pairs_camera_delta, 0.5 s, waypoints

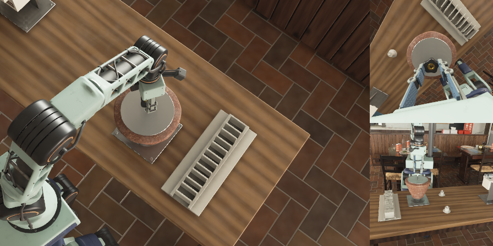R -105 -66 1383, -8 33 94, 33 90 -28, 41. Base. Camera 1563, 8 -32 -94

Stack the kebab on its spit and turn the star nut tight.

position x=-1 y=+8 z=+20 grip=-10 | base forward=+0 left=+0 turn_left=+0.0
